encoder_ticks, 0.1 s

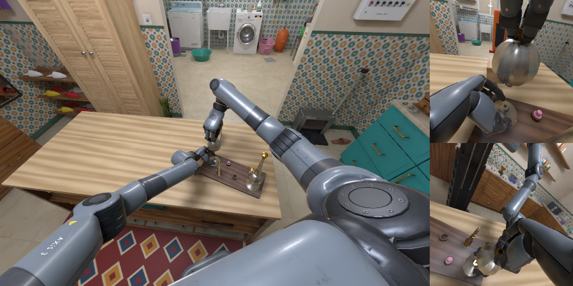R joints 47 33 -25 66 85 -106 -95, 588 -210 199, 0 2 -100, -53 85 1, 10, tips 17 33 123, 25 60 125, 6 60 125, -14 42 57. L joints 55 4 -86 48 68 -11 57, 581 -196 41, -26 -62 -74, -95 29 8, 22, tips 17 -20 123, 26 -73 125, 6 -44 75, -13 -40 67. Torso joints 782. Base. Camera 123 -29 738, 61 -24 -76, -37 -93 0
2580,2428,1765,2796,3014,846,970,10,17,33,123,25,60,125,6,60,125,-14,42,57,2672,2096,1074,2592,2816,1922,2699,22,17,-20,123,26,-73,125,6,-44,75,-13,-40,67,782,0,0,2048

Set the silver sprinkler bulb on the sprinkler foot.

2579,2428,1766,2797,3014,845,971,0,18,47,118,24,52,122,6,53,122,-13,42,57,2678,2085,1063,2573,2856,1930,2671,22,17,-20,123,26,-73,125,6,-44,75,-13,-40,66,782,0,0,2048
